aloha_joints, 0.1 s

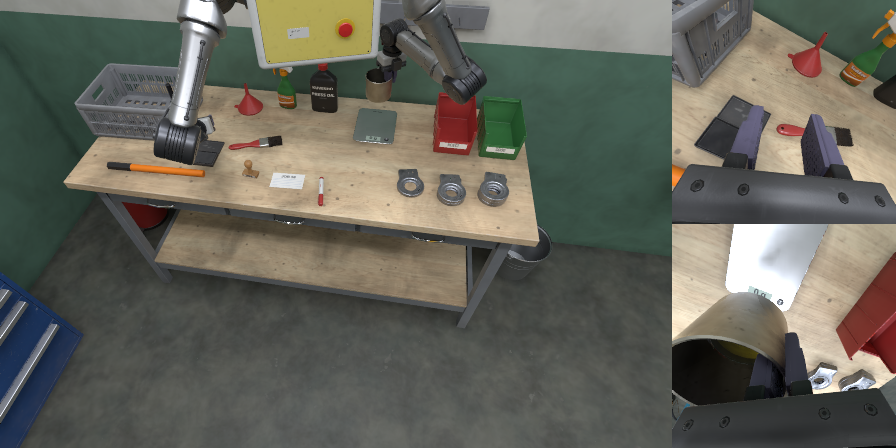R joints -14 35 -15 124 29 -98 15, 286 -291 1170, 0 0 -100, 25 -97 0, 7. L joints -48 21 12 103 -39 12 68, 222 406 1112, 90 -8 -43, -3 -99 13, 40. Torso joints 776. Base. Camera -1023 80 2053, 60 -7 -80, -14 -99 -2
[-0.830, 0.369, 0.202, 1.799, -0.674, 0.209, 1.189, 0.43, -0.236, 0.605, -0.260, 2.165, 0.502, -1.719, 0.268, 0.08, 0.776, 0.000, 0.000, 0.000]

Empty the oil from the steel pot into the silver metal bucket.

[-0.829, 0.367, 0.202, 1.799, -0.675, 0.210, 1.188, 0.43, -0.238, 0.607, -0.256, 2.167, 0.508, -1.718, 0.267, 0.00, 0.776, -0.017, -0.050, 0.035]
